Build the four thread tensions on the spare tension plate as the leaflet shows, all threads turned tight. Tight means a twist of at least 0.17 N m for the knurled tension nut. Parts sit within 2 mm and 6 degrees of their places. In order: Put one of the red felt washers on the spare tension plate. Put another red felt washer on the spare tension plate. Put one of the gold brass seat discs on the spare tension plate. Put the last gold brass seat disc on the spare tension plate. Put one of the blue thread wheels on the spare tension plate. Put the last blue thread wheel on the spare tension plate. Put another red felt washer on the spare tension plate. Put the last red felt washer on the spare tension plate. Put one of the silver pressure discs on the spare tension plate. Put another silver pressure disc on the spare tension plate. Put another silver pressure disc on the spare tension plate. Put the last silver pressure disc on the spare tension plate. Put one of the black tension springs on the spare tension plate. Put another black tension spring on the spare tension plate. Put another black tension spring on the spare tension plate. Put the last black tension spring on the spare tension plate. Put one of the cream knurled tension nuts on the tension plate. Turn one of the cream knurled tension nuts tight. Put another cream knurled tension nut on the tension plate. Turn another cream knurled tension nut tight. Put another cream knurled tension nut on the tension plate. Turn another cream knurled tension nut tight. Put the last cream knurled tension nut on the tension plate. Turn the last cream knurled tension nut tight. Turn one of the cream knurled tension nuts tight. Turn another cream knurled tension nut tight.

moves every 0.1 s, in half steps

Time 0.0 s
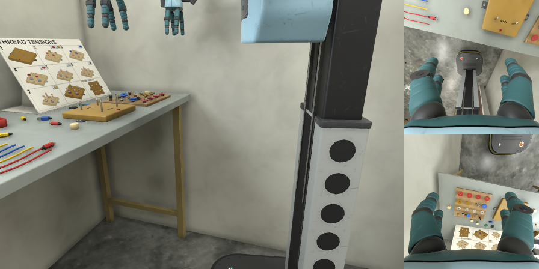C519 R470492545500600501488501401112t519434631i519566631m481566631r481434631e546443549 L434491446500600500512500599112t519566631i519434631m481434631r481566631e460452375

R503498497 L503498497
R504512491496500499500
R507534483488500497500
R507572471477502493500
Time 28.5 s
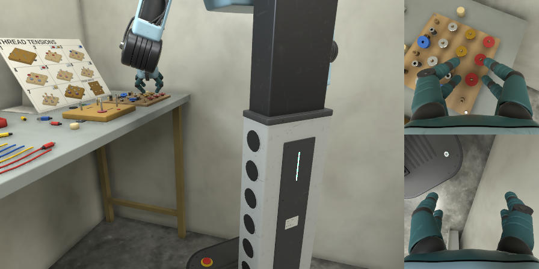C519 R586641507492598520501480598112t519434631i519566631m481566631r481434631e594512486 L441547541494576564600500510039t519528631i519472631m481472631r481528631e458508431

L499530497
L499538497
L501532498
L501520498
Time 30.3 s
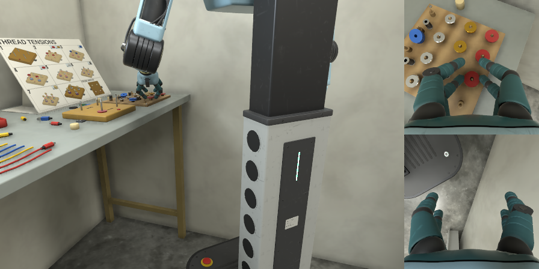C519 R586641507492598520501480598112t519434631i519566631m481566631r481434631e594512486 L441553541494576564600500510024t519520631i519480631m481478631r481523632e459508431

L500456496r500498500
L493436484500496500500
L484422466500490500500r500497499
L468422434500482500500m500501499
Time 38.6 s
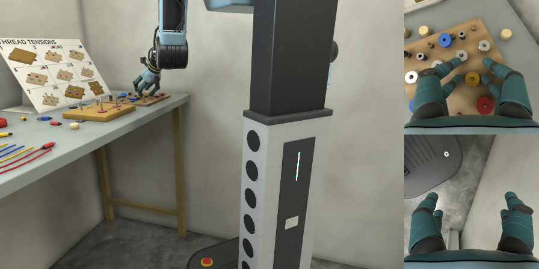C519 R586641507492598520501480598112t519434631i519566631m481566631r481434631e594512486 L431554557454577545570500572036t519526631i519474631m481473632r481527631e474510458

hold
L502500501t500495500i500505500m500506500r500494500
Lt500498500i500504499m500504499r500496499
Lt500495499i500508498m500509498r500491498
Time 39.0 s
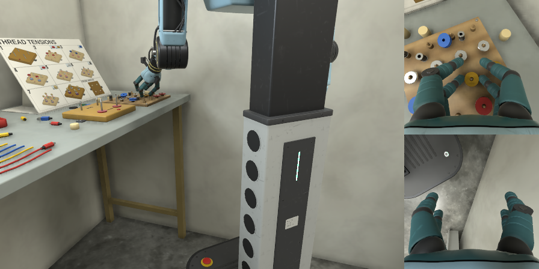C519 R586641507492598520501480598112t519434631i519566631m481566631r481434631e594512486 L431554557454577545570500572026t519521631i519479631m481479631r481522631e474510458

Li500508497m500509497r500491497
L499500497t500496499
L499498497t500502501i500496502m500499500r500499500
L499492497i500495502m500499500
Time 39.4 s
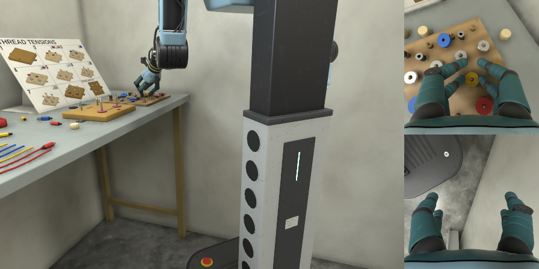C519 R586641507492598520501480598112t519434631i519566631m481566631r481434631e594512486 L431554557454577545570500572016t519517630i519485629m481480631r481520631e474510458

L501484498t500502501i500495502e493500497
L501468498m500501500
L498452495
L487434473m500502500
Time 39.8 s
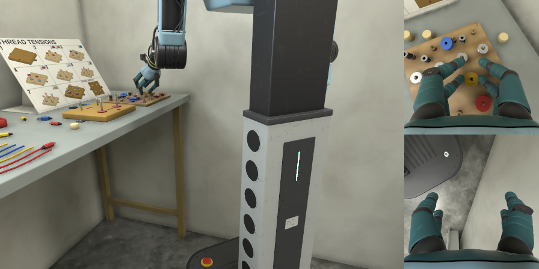C519 R586641507492598520501480598112t519434631i519566631m481566631r481434631e594512486 L431549557454577545570500571022t519519631i519481631m481479631r481520631e473510458

L470424445
L450428409500504500500r500498500
L436442384500506500500m500502500e467506405
L426458367500508500500e461500388
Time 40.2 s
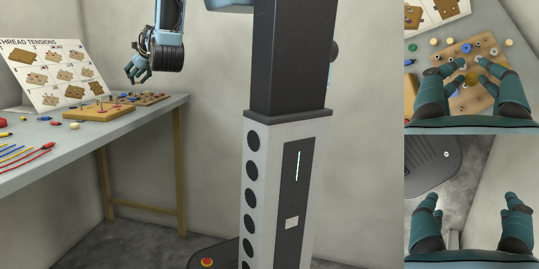C519 R586641507492598520501480598112t519434631i519566631m481566631r481434631e594512486 L424537544455577546571500570022t519519631i519481631m481479632r481520632e470511447

L423470362500510500500m500503499e462490379
L422480360500512500500e466480375
L422486360499514502500r500497499e470470374
L422492360499514502500m500503499e476460376
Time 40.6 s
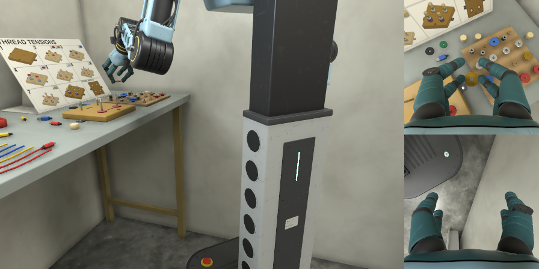C519 R586641507492598520501480598112t519434631i519566631m481566631r481434631e594512486 L410534520459577549576499565022t519519631i519481631m481480631r481520632e464509425

L422498360499514502500
L423504362499512502500
L426512367499510502500r500497499
L436524384497510501500
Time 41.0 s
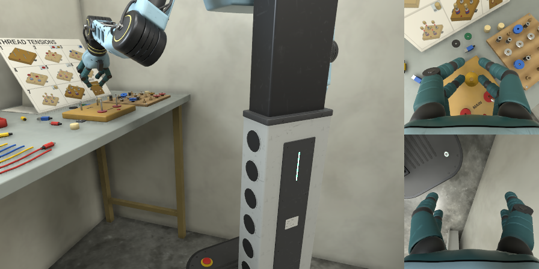C519 R586641507492598520501480598112t519434631i519566631m481566631r481434631e594512486 L397534496462576553581500559022t519519631i519481631m481480631r481520631e462500406

L448536404498508499500
L468544440
L485546473
L498532493m500504499
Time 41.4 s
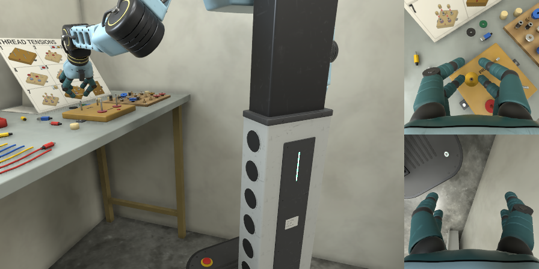C519 R586641507492598520501480598112t519434631i519566631m481566631r481434631e594512486 L389541484465577554583499555022t519519631i519481631m481480631r481520631e462496399

L502516501499500502500r500496499
hold
hold
hold
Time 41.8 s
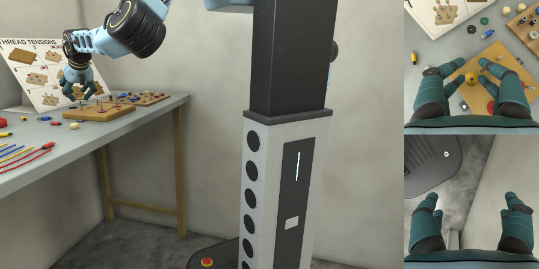C519 R586641507492598520501480598112t519434631i519566631m481566631r481434631e594512486 L389543484464577554583500555022t519519631i519481631m481480631r481520631e463496400

Lr500496498
hold
hold
hold
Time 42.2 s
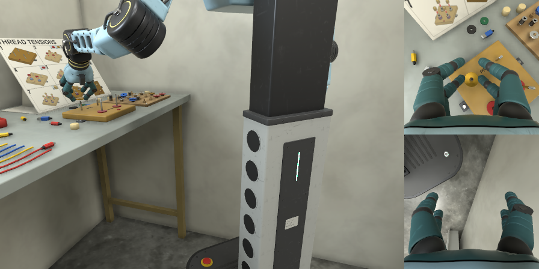C519 R586641507492598520501480598112t519434631i519566631m481566631r481434631e594512486 L389543484464577553583500555022t519519631i519481631m481480631r481520630e463496400

Lr500496499
hold
hold
Lm500505499
Lr500496500
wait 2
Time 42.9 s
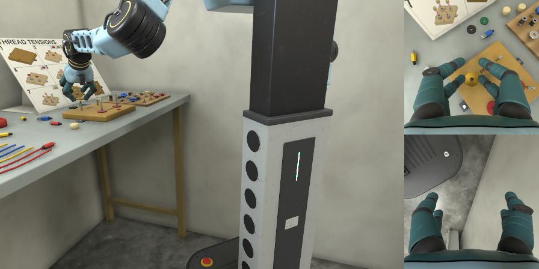C519 R586641507492598520501480598112t519434631i519566631m481566631r481434631e594512486 L389543484464577553583500555022t519519631i519481631m481481631r481520631e463496400

Lm500504498
L502500501r500495499
hold
L503504503
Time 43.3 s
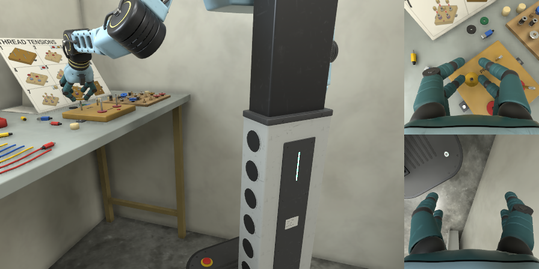C519 R586641507492598520501480598112t519434631i519566631m481566631r481434631e594512486 L389544484464577554583500555022t519519631i519481631m481480631r481520632e463496400

L503506503
L502508501
L500508500r500495498
L500510500m500505499
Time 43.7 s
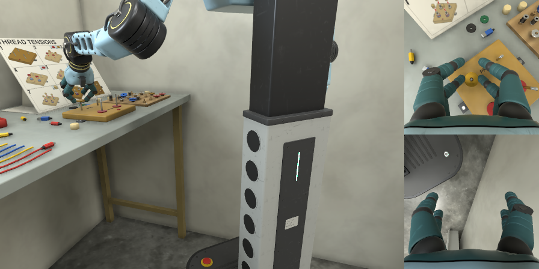C519 R586641507492598520501480598112t519434631i519566631m481566631r481434631e594512486 L390545484464577553583500555022t519519631i519481631m481480631r481520631e463497400

L502514501
L502516501
L502518501
L502516501m500505500
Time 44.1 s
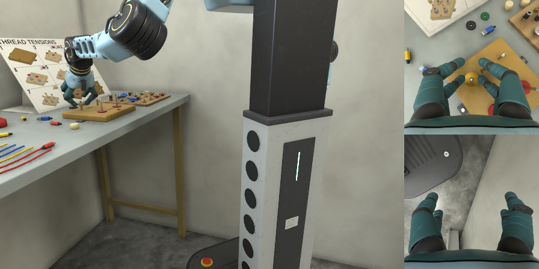C519 R586641507492598520501480598112t519434631i519566631m481566631r481434631e594512486 L390548484464577554583500555022t519519631i519481631m481480631r481520631e463497401

L502514501
L503512499m500505499
L501512498
L500510500
